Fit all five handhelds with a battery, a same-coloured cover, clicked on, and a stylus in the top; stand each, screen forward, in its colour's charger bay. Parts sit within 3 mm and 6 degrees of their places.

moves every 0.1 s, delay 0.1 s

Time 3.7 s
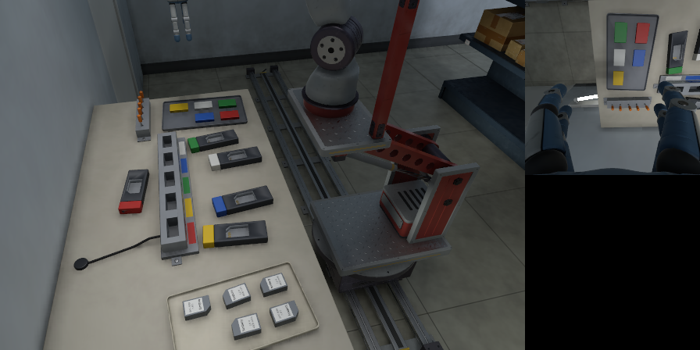C541 R432610563500600500522500402126t518426647i518574647m482574647r482426647e509504529

hold
B500499503
B500497510
B500493521
B500489532
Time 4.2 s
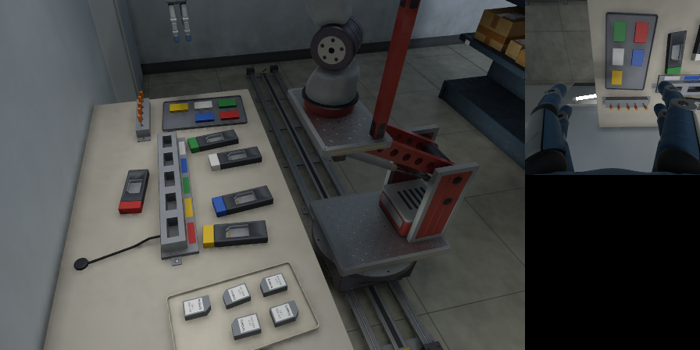C541 R431610560500600500524500403126t518426647i518574647m482574647r482426647e509504528

B500485542
B499482551
B498480559
B497477566
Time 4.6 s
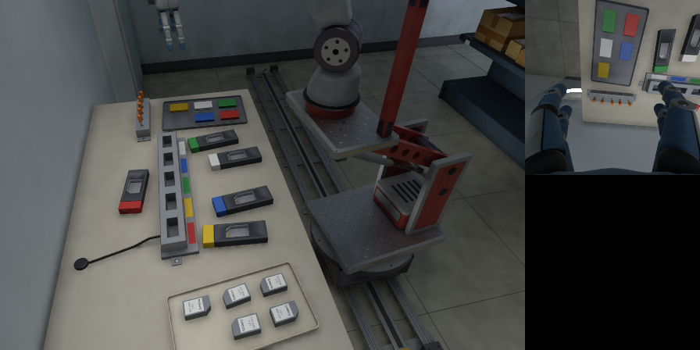C541 R426610542500600500536500407126t518426647i518574647m482574647r482426647e508504521

B495474572
B494472577
B492472580
B490472582
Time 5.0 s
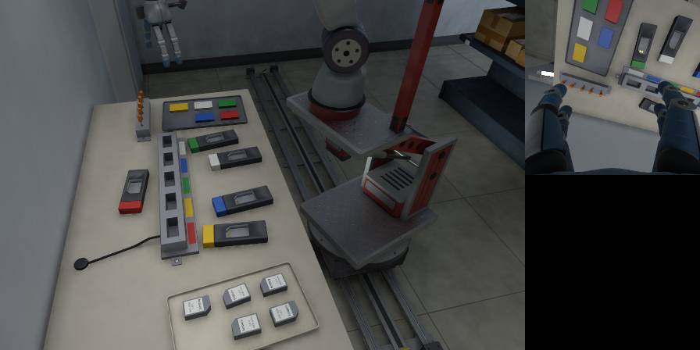C541 R426610513500600500555500417126t518426647i518574647m482574647r482426647e510504510

B488472583
B487473582
B486475579
B485477575
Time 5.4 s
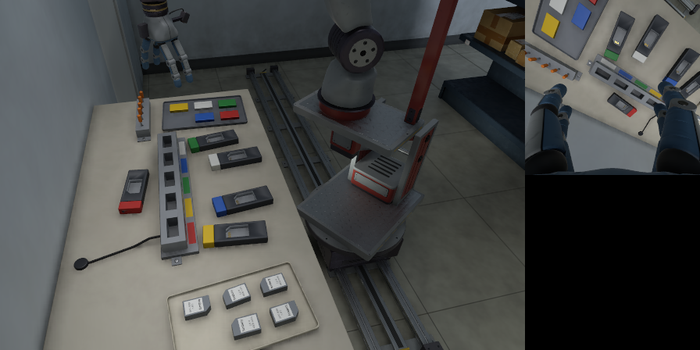C541 R436610482500600500574500432126t518426647i518574647m482574647r482426647e517504499

B485480570
B486482564
B487486557
B488489548
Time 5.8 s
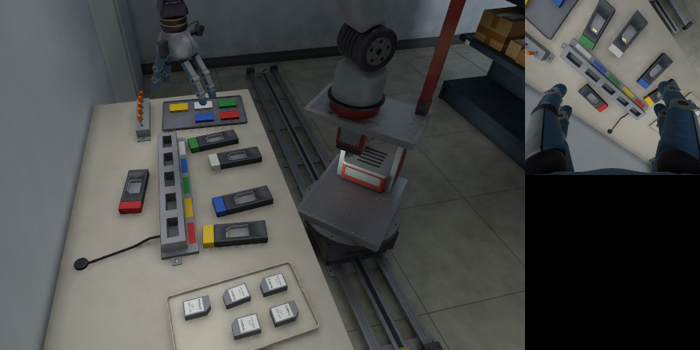C541 R451610459500600500586500448126t518426647i518574647m482574647r482426647e528504492

B490491538
B493493528
B495496518
hold
